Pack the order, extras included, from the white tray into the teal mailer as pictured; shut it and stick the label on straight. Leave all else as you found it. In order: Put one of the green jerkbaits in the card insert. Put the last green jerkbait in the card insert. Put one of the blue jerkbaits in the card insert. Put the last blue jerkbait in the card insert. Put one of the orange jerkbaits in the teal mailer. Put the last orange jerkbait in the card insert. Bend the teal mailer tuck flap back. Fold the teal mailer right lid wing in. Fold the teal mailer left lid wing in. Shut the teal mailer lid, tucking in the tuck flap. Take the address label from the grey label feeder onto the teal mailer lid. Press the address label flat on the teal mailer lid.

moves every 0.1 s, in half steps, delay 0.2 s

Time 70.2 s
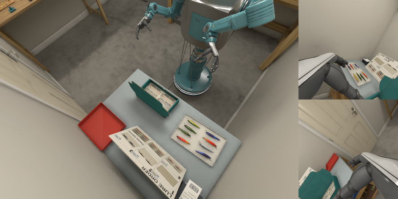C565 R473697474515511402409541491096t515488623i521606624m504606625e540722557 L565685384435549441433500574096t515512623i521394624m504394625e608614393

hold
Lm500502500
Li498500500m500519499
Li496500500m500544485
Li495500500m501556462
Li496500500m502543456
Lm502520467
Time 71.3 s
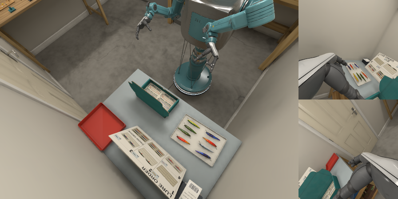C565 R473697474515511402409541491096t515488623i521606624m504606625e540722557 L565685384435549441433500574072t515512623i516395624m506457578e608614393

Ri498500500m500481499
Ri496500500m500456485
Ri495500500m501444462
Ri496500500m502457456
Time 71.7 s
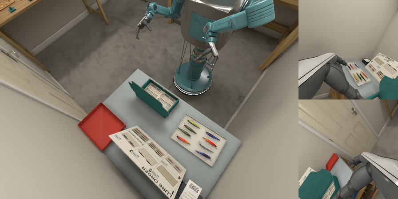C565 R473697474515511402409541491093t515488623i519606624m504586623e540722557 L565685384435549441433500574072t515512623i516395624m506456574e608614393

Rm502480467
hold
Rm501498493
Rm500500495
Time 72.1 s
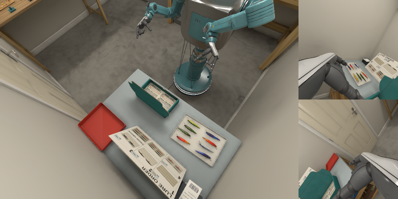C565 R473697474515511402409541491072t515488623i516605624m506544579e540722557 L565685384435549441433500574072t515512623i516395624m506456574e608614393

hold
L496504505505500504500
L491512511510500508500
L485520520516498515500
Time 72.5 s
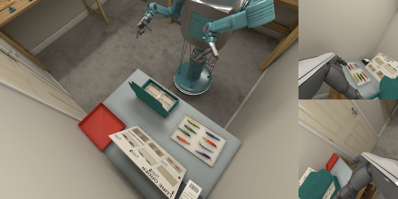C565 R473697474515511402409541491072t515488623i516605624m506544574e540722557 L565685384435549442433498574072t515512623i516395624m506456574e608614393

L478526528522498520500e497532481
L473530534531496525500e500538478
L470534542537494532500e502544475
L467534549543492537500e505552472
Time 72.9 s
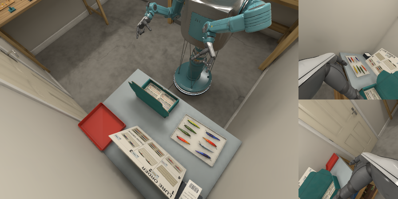C565 R473697474515511402409541491072t515488623i516605624m506544574e540722557 L560691390429548448433477570072t515512623i516395624m506456574e607620390

L463534554551486540500e504560474
L462530558556480542500e508568471
L462528562562476544500e512576470
L461520560567470547500e517580474
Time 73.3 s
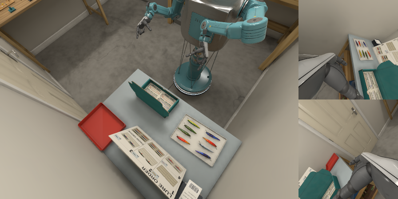C565 R473697474515511402409541491072t515488623i516605624m506544574e540722557 L552698402421543457439436547072t515512623i516395624m506456574e607633384

L461514553572462546500e522586477
L463506548577454544500e528592479
L465500538582448544500e534596486
L467496523582442542500e544598488
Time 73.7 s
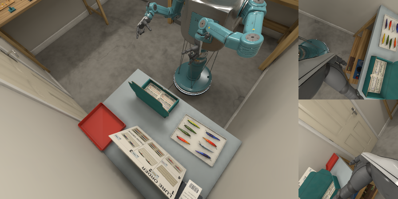C565 R473697474515511402409541491072t515488623i516605624m506544574e540722557 L544701414420539455461408490072t515512623i516395624m506456574e611651380

L471492508586438539500e551600497
L476490490587434535500e557596504
L483490474587430531500e561592510
L489492457586426528500e565588515
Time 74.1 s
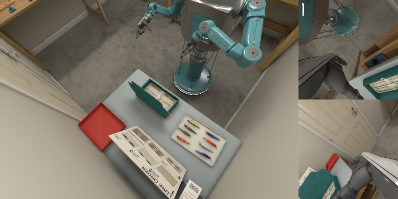C565 R473697474515511402409541491072t515488623i516605624m506544574e540722557 L538699415431549447506430428072t515512623i516395624m506456574e621672379

L500498442582426527500e573582523
L510502428579426523500e577574529
L520506418577426523500e577564533
L530512409573426521500e578556536
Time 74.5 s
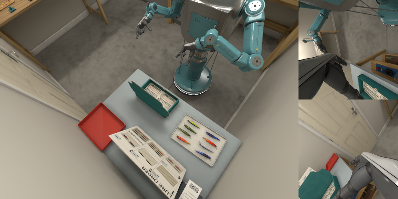C565 R473697474515511402409541491072t515488623i516605624m506544574e540722557 L538700404449571451559487420072t515512623i516395624m506456574e635689383

L541518404568428519500e577548538
L550518404562432518500e577538540
L558518405555436520500e575528539
L565518410549440518500e573520538
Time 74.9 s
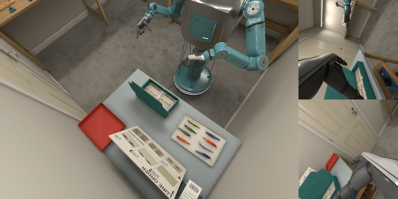C565 R473697474515511402409541491072t515488623i516605624m506544574e540722557 L547703384460586468589529466072t515512623i516395624m506456574e652699391

L569518414543444517500
L571516421536448517500
L570512429533454515500
L565508436527460513500
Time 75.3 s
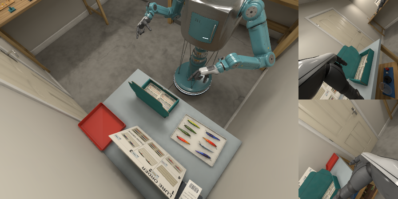C565 R473697474515511402409541491072t515488623i516605624m506544574e540722557 L562707367459589480588545517072t515512623i516395624m506456574e666702399

L559506444523464513500e540494523
L556504453517468511500e537492519
L548502461513474510500e530492516
L538500470510480506500
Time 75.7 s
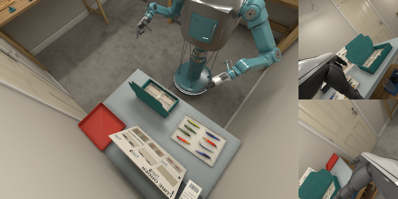C565 R473697474515511402409541491072t515488623i516605624m506544574e540722557 L575708354454588485574547548072t515512623i516395624m506456574e676701404

L528500479507486505500
L519498486505492504500
L509500493
L503500497500498500500
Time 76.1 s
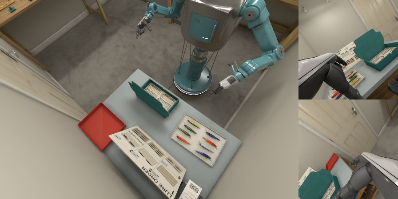C565 R473697474515511402409541491072t515488623i516605624m506544574e540722557 L581708350452586485566547558072t515512623i516395624m506456574e679700407

L500500500
hold
hold
R502500494504490506500t500505501i500490501 Lt500495501i500510501
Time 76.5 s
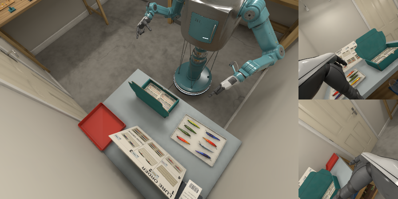C565 R473697474515511402409541491072t515488623i516605624m506544574e540722557 L582708349452586485566547559072t515512623i516395624m506456574e679700407

R504502489510478513500t500510501i500485501 Lt500490501i500515501
R507504483517466522500t500511501i500484501 Lt500489501i500516497
R509506478520458532500t500513500i500487500 Lt500489500i500513489
R514506471520448541500t500512500i500486500 Lt500489495i500513483
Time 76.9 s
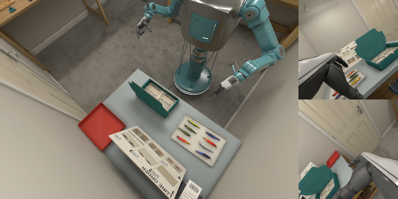C565 R474698472528520406408534480056t515496624i516591625m506544574e533720560 L581708349452586485566547559056t515504624i516409625m506456574e679700407

R518506466522442548500t500513500i500487500 Lt500488487i501510486
R519508463519442555500t500513500i500488500 L498500499t500488483i501510492
R522508461513444559500t500512500i500488500 Lt500491486i501510498
R524508462508446561500t500510500i500496500 Lt501489493i501505500
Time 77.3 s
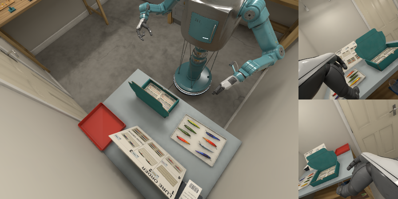C565 R479700466550547427416508447034t515511624i516576625m506544574e515713563 L581708349452586484566547559033t516488614i516424608m506456574e679700407

R526510463503448562500t500509500i500496500e453486479 Lt501489497i500505500
R527510466496452559500t500502500i499500500 Lt501491499i500501500
R525510469491458555500t500503499i500492498m500500499 Lt500500499i501504499m500500499
R521508474488468545500t500501500i500499500m500499500 Lt500504500i500502500m500501500
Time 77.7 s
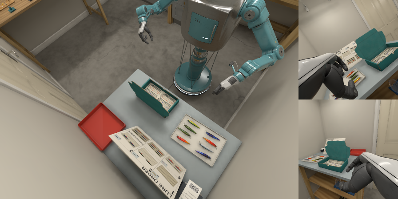C565 R484703459548571448446478419020t515522624i516570625m506544574e505709559 L581708349452586485566547559017t517476606i517431608m506456574e679701407

R516508481487478532500t500504500i500499500m500500501 Lt500499500m500500501
R510504487490486520500m500500501 Lm500500501
R506504491495492513500t500504500i500497500
R503502497498496506500t501513497i502486497m500500497 Li500503499m500500499
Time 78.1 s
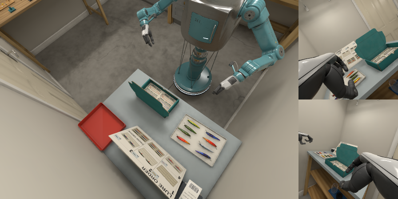C565 R488705454537578450469460414016t515524624i516568625m506543574e504710557 L581708349452586485566547559016t517476606i517433608m506457575e679700407

Rt500502500i500499500m500500499 Lt501494498i501507497m500500497
Rt499499501i499503501m500500501 Lt500499500i500501500m500500499
Rm500500502 Li500498501m500500501
Rt500497501m500500501 Lt500501501i499496502
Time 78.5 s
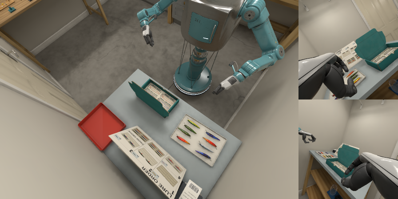C565 R488705454536579450472458414009t515529624i516563625m506543573e504710557 L581708349452586484566547559010t517472605i518437606m506457572e679700407

Rt500499500 B506501499
B517502497
R497502497500500500500 B530504494
R496502494 B542506492
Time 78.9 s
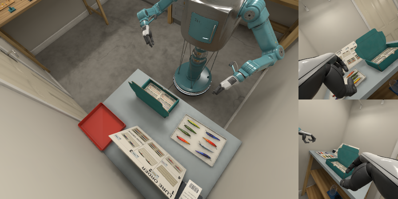C565 R487705452536579450471458414013t515527625i515566626m506543575e502710554 L580707347452586484566547559012t517473606i517433608m506457574e677700404

B550507491
B557507490
B561507489
B563508489
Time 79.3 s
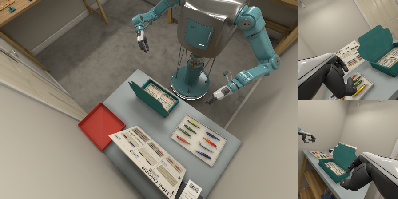C565 R474705436535579449469458415013t515527625i515567626m506543575e493710539 L564708329451586486567547557012t517472606i517433608m506457574e663701383

B562508489
B558508489
B553507490
B545506492
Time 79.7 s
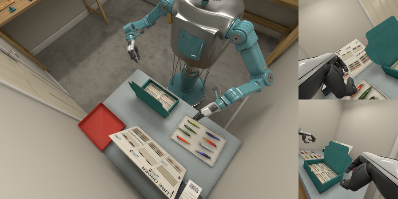C565 R457705417533579448466458416013t515527625i515567626m506543575e480710519 L544708306451586488569547555012t517472606i517433608m506457574e645700358

B535504494
B524503495
B512502497
hold
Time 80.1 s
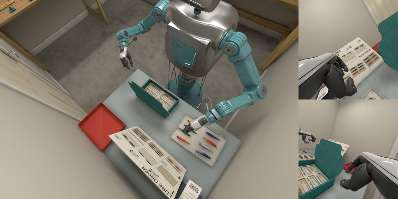C565 R447706406532579447464458416013t515527625i515567626m506543575e472710507 L531708293451586489571547553012t517472606i517433608m506457574e633700342

hold
hold
hold
hold
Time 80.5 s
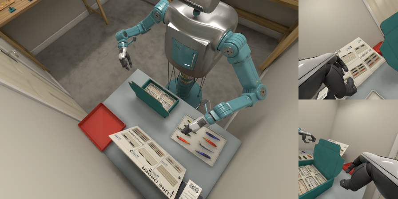C565 R447705406532579447464458417013t515526625i515567626m506543575e472710507 L531708293451586489571547553012t517472606i517433608m506457574e633700342

hold
hold
R500494500e498490506 L500494500
R500480500e493468512 L500480500e506472496
R502464501e491448518 L502462501e509452495
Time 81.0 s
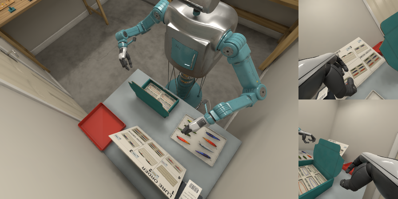C565 R447705406532579447464458417013t515526625i515567626m506543575e471709507 L531708293451586489571547553012t517472606i517433608m506457574e633700342

R501452503e489438517 L502450501e509442495
R499446502e488436514 L500446500e507440494
R500448500e489438511 L500450500500500500500e504444495
R500456500e494444510 L500456500e504448500
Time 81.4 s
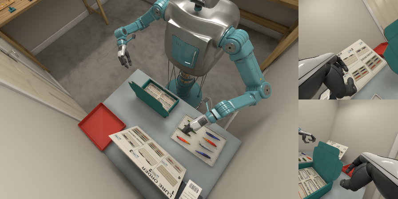C565 R447697406532579447464458417013t515526625i515567626m506543575e469697510 L531699293451586489571547553012t517472606i517433608m506457574e634689340

R500460500e496446509 L500462500e503450499
R498470499e498448510 L498470499e504452501
R499484497e499462508 L498484499e504466501
Re500484506
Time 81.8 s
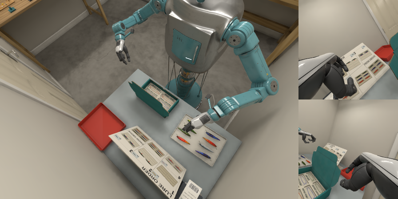C565 R447687406532579447464458417013t515526625i515567626m506543575e467685512 L531689293451586489570547553012t517472606i517433608m506457574e635678340

hold
L500500500
hold
L502500501
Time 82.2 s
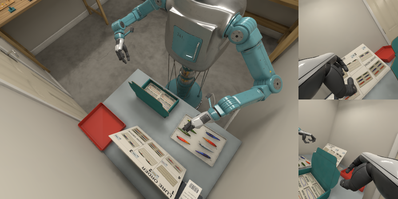C565 R447686405532579447464458417013t515526625i515567626m506543575e467683513 L530689293451586489570547553012t517472606i517433608m506457574e635676340

L500514504500496494500
L499534508502490484500
L498558514502484473500
L499576519503478465500
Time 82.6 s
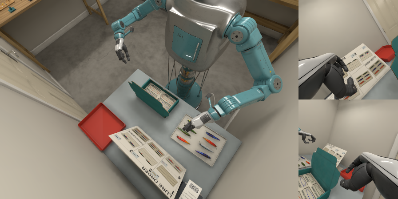C565 R447686405532579447464458417013t515526625i515567626m506543575e467683513 L531691294454588488571545555012t517472606i517433608m506457574e634678341

L499590523504476458500
L499600523505476455500
L499602523506478453500
L500598522507480455500
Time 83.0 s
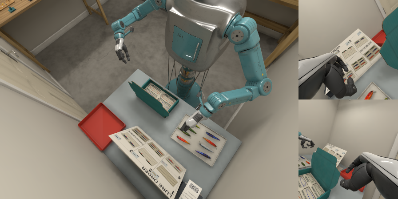C565 R447686405532579447464458417013t515526625i515567626m506543575e467683513 L532708298481597486571524567012t517472606i517433608m506457574e624686343

L500584515506486468500
L504568506503492482500
L506548500501496492500
L504534500
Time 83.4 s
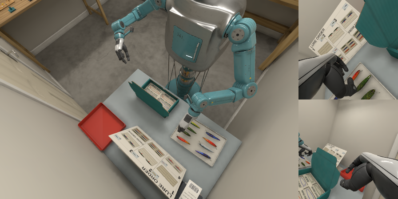C565 R447686405532579447464458417013t515526625i515567626m506543575e467683513 L533728302510599490565502576012t517472606i517433608m506457574e613692345

L501518498
L500508500
hold
hold
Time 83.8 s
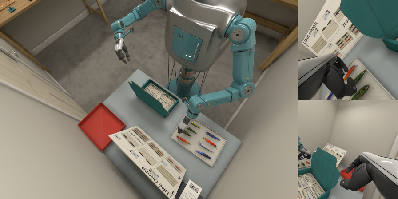C565 R447686405532579447464458417013t515526625i515567626m506543575e467683513 L534734301512599490564500577012t517472606i517433608m506457574e613693346

L502520494
L502542490500498500500
L502550490500496500500
L502546490500496500500
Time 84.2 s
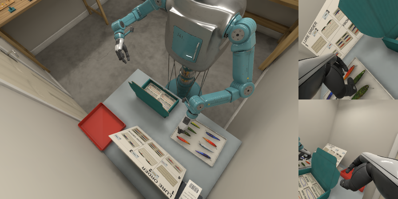C565 R447686405532579447464458417013t515526625i515567626m506543575e467683513 L534738301512599490564500577012t517472606i517433608m506457574e613694347

L503538493
L503526497498498499500
L503514499
L501508498t500497500i500503500
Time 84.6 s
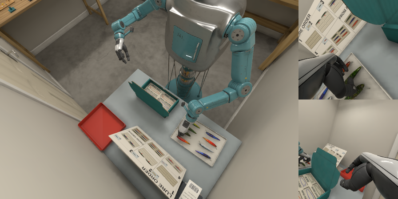C565 R447686405532579447464458417013t515526625i515567626m506543575e467683513 L535746299512599491562500579012t517472606i517433608m506457574e612696349

L498506495t500498499i500502499m500500499
L495506491t501497499i501503499m500500497
L491508490t500501500i500501500m500499500
L492508493t500499500i500502500m500500499
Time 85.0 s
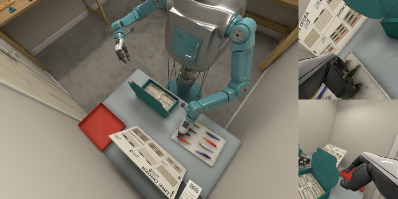C565 R447686405532579447464458417013t515526625i515567626m506543575e467683513 L534748298513599490561500579010t517471606i518435608m506457574e611696349

L495506496i500502499m500500498
Lt501497500i500503499m500500497
Lt501497499i500503499m500500497
Li500502500m500500497
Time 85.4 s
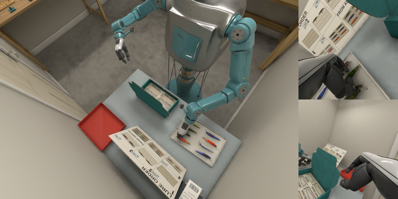C565 R447686406532579447464458417013t515526625i515567626m506543575e467683513 L533749297513599490562500579008t517470606i518437607m506457572e609696349

Lt501498500i500502500m500500497
L502504501m500500497
Lt500498501i500502500
Lt500498500m500499498
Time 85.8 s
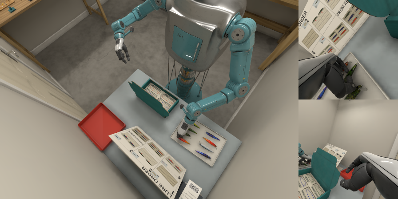C565 R447686405532579447464458417013t515526625i515567626m506543575e467683513 L533749297513599490562500579004t517467605i518439607m506456568e609696349

Li500503499
Lt501497499
hold
hold
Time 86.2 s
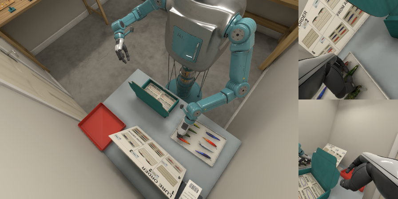C565 R447686405532579447464458417013t515526625i515567626m506543575e467683513 L533749297513599490562500579004t517467606i518440607m506456566e609696349

hold
R509502495499496502500 L502498501
R518504488500490504500 L502492501
R531508476500480506500 L501486498
